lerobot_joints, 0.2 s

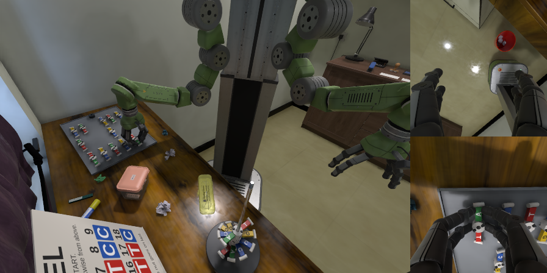R joints 47 -22 35 97 122 141 107, 288 -434 21, -3 -4 -100, 87 -49 0, 7, tips 18 -11 145, 18 12 145, -18 17 146, -18 -18 146. L joints 35 -36 86 69 105 165 160, 358 389 156, 0 0 -100, 0 -100 0, 126, tips 18 74 147, 18 -74 147, -18 -74 147, -18 74 147. Torso joints 686. Base. Camera 840 27 579, -76 -19 -63, -27 96 3
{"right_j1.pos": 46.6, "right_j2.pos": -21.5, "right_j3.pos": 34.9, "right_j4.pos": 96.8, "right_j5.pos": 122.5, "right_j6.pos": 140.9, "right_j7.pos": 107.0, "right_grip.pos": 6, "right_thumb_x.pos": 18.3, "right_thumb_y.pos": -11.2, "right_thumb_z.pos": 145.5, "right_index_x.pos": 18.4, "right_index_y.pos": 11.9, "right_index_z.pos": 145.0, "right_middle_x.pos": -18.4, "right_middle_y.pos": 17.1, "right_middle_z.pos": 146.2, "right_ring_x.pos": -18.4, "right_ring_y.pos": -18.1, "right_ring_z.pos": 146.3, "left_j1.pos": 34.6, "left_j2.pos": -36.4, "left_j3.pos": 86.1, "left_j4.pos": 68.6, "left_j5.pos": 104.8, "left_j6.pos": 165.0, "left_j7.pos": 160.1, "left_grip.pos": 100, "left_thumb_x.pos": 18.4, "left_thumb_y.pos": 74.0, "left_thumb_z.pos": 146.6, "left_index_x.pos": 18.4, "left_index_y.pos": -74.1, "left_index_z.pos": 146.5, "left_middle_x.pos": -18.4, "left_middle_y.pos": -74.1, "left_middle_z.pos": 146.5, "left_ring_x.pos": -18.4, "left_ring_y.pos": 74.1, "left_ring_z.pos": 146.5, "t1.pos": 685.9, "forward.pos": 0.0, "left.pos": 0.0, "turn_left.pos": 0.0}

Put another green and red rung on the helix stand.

{"right_j1.pos": 46.4, "right_j2.pos": -21.9, "right_j3.pos": 35.9, "right_j4.pos": 96.8, "right_j5.pos": 121.5, "right_j6.pos": 142.1, "right_j7.pos": 106.2, "right_grip.pos": 0, "right_thumb_x.pos": 18.4, "right_thumb_y.pos": 11.4, "right_thumb_z.pos": 133.3, "right_index_x.pos": 18.4, "right_index_y.pos": -18.1, "right_index_z.pos": 127.0, "right_middle_x.pos": -18.4, "right_middle_y.pos": -17.9, "right_middle_z.pos": 126.7, "right_ring_x.pos": -18.4, "right_ring_y.pos": 18.3, "right_ring_z.pos": 126.7, "left_j1.pos": 34.7, "left_j2.pos": -36.4, "left_j3.pos": 86.1, "left_j4.pos": 68.5, "left_j5.pos": 104.8, "left_j6.pos": 165.0, "left_j7.pos": 160.1, "left_grip.pos": 100, "left_thumb_x.pos": 18.4, "left_thumb_y.pos": 74.0, "left_thumb_z.pos": 146.6, "left_index_x.pos": 18.4, "left_index_y.pos": -74.1, "left_index_z.pos": 146.5, "left_middle_x.pos": -18.4, "left_middle_y.pos": -74.1, "left_middle_z.pos": 146.5, "left_ring_x.pos": -18.4, "left_ring_y.pos": 74.1, "left_ring_z.pos": 146.5, "t1.pos": 685.9, "forward.pos": 0.0, "left.pos": -0.2, "turn_left.pos": 0.0}
